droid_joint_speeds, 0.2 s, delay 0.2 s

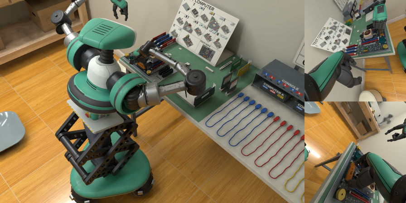R joints 118 38 -86 135 82 -56 9, 365 58 899, 28 1 -96, 1 100 1, 35, tips 15 12 124, 15 82 126, 7 44 75, -10 40 66, -21 39 60. L joints 1 97 43 98 127 -88 -41, 457 366 1024, 0 0 -100, -49 87 0, 28, tips 15 -17 124, 15 -77 126, 7 -43 74, -10 -40 66, -21 -39 59. Torso joints 126. Base. Camera -412 -952 1964, 43 51 -74, 76 -65 -1

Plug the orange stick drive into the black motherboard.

[0.00, 0.00, 0.00, 0.00, 0.00, 0.00, 0.00, 0.68, 0.002, 0.005, 0.000, -0.001, -0.008, 0.000, -0.005, 0.000, -0.001, 0.000, 0.000, 0.000, -0.001, -0.005, -0.001, 0.00, 0.00, 0.00, 0.00, 0.00, 0.00, 0.00, 0.70, 0.000, 0.000, 0.000, 0.000, 0.000, 0.000, 0.000, 0.000, 0.000, 0.000, 0.000, 0.000, 0.000, 0.000, 0.000, 0.000, 0.000, 0.000, 0.00]
